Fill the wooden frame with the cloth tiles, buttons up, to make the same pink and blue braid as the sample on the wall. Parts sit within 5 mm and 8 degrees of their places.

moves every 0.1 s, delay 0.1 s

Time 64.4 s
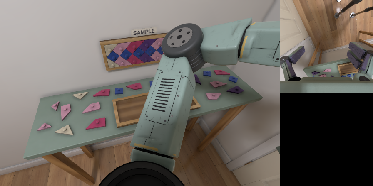C548 R596578271500600500400500502120e530545326

hold
B501498501
B502494504
B504487509
B506481514
B508474519
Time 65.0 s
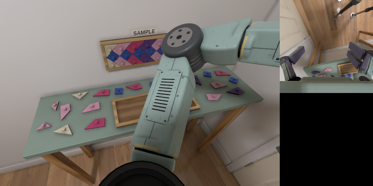C548 R596577271500600500400500502120e530545326

B510470522
B512465525
B513462528
B514459530
B515457531
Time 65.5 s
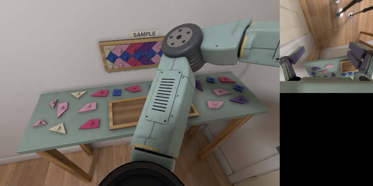C548 R596577271500600500400500502120e530545326

B515457531
B515458531
B514459530
B513461528
B512465525
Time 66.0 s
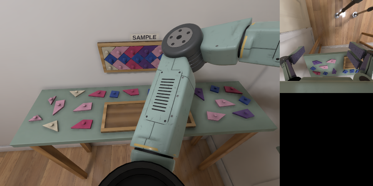C548 R596578271500600500400500502120e530545326

B510469523
B508475519
B506481514
B505487510
B503492505
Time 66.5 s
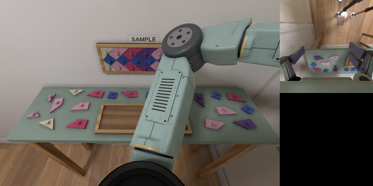C548 R596578271500600500400500502120e530545326

hold
hold
hold
hold
hold
R491501502500499500460
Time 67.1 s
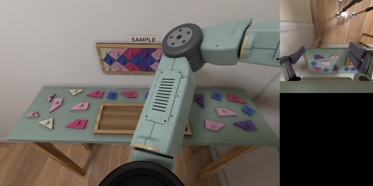C548 R596578271500600500400500502120e530545326

R481502505500497500460
R470504508500495500460
R463505510500493500460
R454506512500493500460e449500509
R448507514500492501460e437496506
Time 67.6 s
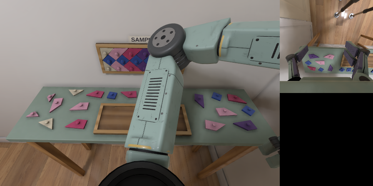C548 R583579274501600500400501495096e514547330

R445507515500492501460e435502504
R444507515500492501460e431503498
R446508514499492501460e429504492
R444508515500491501461e422501483
R445507515500492501500e422504476
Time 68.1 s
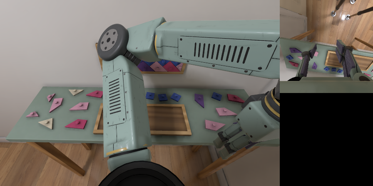C548 R555583282501600500402501480051e477548327

R445507514500492501500e421506467
R445508514499492501500e422509458
R444508515500491501500e422507445
R445508515500492501500e427505433
R445508514500492501500e434505423
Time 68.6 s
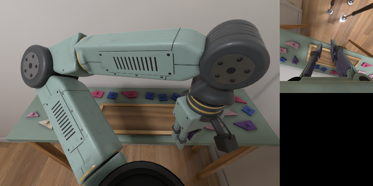C548 R527587289501600500406501466025e438552303

R444508514500492501500e443506416
R444509515500492501500e455505412
R445509515500492501500e468503413
R446508515500492501500e480499416
R445509515500492501500e490494419
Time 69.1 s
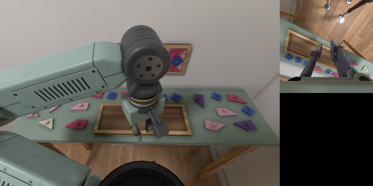C548 R498592296501600500412500453025e417555259

R445509515500492501500e499488425
R445509515501491501500e503493439
R444509515501491501500e503503455
R444510516501492501500e505500464
R444510516500492501500e505499473
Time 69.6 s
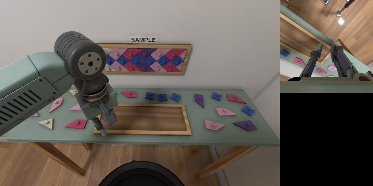C548 R471597303501600499419500441025e417554231

R444510516500492501500e502504481
R445511516501492501500e499512490
R446512515501492501500e499510494
R445512515500492501500e498510498
R444513516500491501500
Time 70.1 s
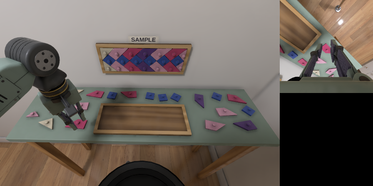C548 R442602310501600500429501430025e418559225

R446514516500491501500
R445515516501492502500
R447516515501492502500
R453518514500493501500
R460519512500494501500
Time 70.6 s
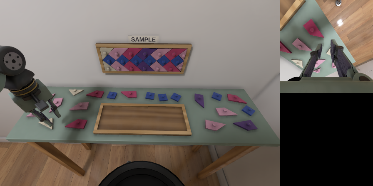C548 R415610317501600500440500420025e416564228

R473518509500496501500
R483515506501497501500
R493509504
hold
R500500501500500501500
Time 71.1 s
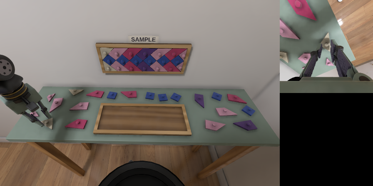C548 R405617320501600500444501417025e415567231

hold
R500501501
R500507501
R499513501
R499514500
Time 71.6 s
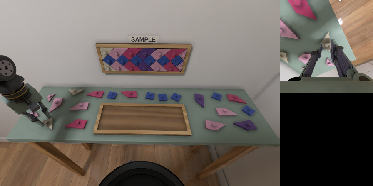C548 R405618320500600500444500417025e415568231

R500511500
R500506500
hold
hold
hold
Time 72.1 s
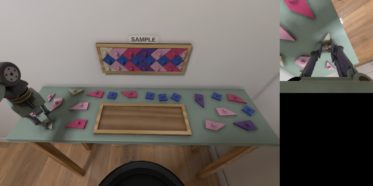C548 R404622320500600500444500417025e414569231

hold
R500500500500500500475
hold
hold
hold
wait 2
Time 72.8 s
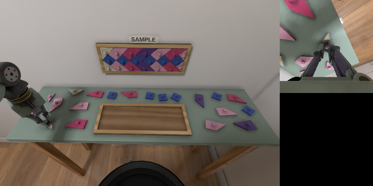C548 R404622320500600500444500417011e414569231

hold
hold
R500496500
R500490500
R505483501500497500500
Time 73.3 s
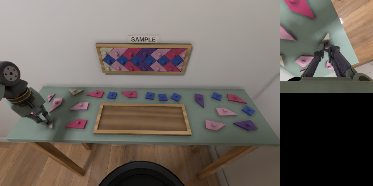C548 R405620320500600500444500417011e415569231

R513477503500491500500
R526476507500485500500
R541480511500478500500
R550486514499473500500
R553492514499470500500
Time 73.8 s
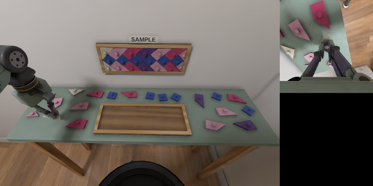C548 R420610324499600500472500404011e415561235

R555495515500469499500
R555498514501468499500
R556501514501467499500
R556503515500467499500
R552505514500470499500
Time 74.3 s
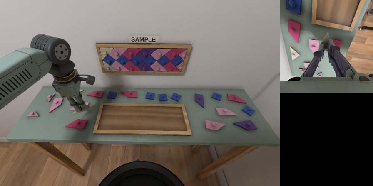C548 R448609332499600500528500404011e417552248

R545507512500474499500
R535508510501479500500e501503525
R526509507501485500500e499511521
R514508504500492499500
R506504501500497499500
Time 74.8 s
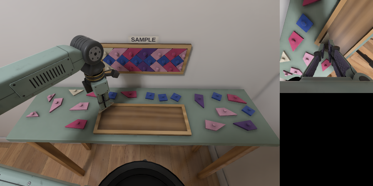C548 R465613336500600500557500418011e418552259

R501501500
hold
hold
hold
R499509500500503500500
R498516500500505500500
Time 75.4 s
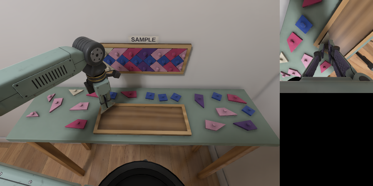C548 R465614336500600500557500418011e417552259

R498516501500504500500
R498509501
R499505501
R499503501
hold
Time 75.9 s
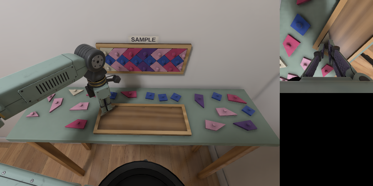C548 R464620337500600500553500415011e417555260

hold
hold
R500500500500500500514
hold
hold
hold
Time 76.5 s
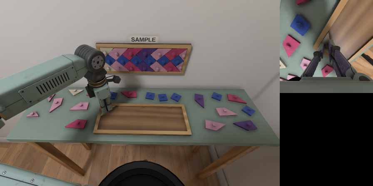C548 R464620337500600500553500415019e417555260

hold
hold
R500496500
R500490500
R494483503500501500500
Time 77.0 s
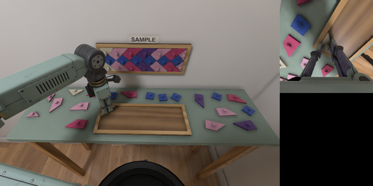C548 R464618337500600500553500415025e417555260

R485479509500502500500
R473480517500504500500
R461485525501505500500
R453492530501506501500
R450497532501507501500
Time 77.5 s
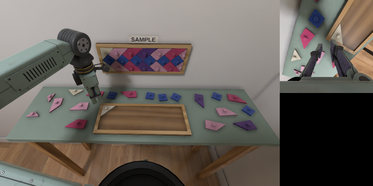C548 R449610346500600501547500412025e417554261

R449501533501508501500
R448504533502508501500
R452508531502507501500
R459511527502506501500
R469514521501505501500
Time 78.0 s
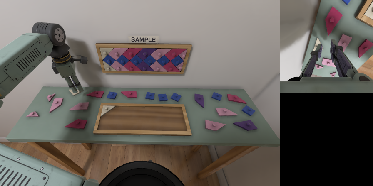C548 R424612362501600502536502407025e418559270

R480515514501504501500
R490512508
hold
hold
R500500500
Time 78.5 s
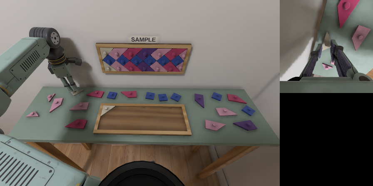C548 R419617366500600503532503405025e418562274

hold
R500503500
R500509500
R500513500
R500512500
R500508500
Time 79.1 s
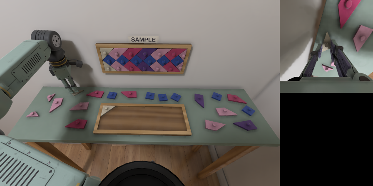C548 R419620366500600503532503405025e418564273

hold
hold
hold
R500500500500500500475
hold
hold
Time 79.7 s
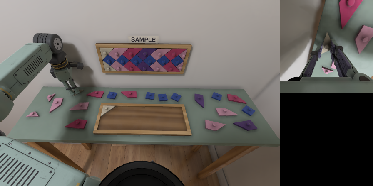C548 R419622366500600503532503405022e418565273

hold
hold
hold
hold
hold
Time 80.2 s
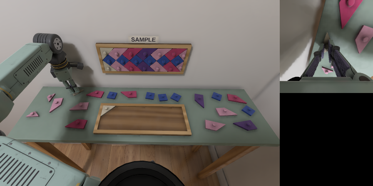C548 R419622366500600503532503405011e418565273

R500499500
R500493500
R501486498500501500500
R507479492500504500500
R514476484500508500500
